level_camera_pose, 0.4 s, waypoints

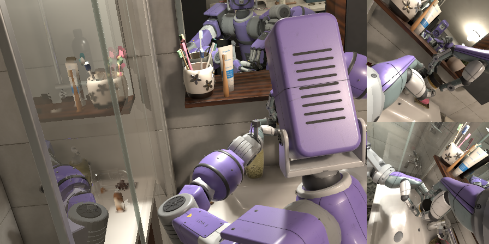R 238 591 1216, 0 100 0, -80 0 61, 36, tips 15 22 124, 21 72 125, 4 74 125, -12 69 122. L 233 622 1218, 92 17 36, 36 0 -93, 35, tips 16 -22 124, 21 -71 126, 4 -72 125, -12 -65 122. Camera 938, -5 42 90, 99 12 0
R559648554500600500420500561036t500500500i500500500m500500500r500500500 L558656555592517536536500407035t500500500i500500500m500500500r500500500

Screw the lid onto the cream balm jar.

R559648555500600500480500598021t502520495i499488497m501494499r500501500 L558656555592518536536500407020t503463487i500525492m500513496
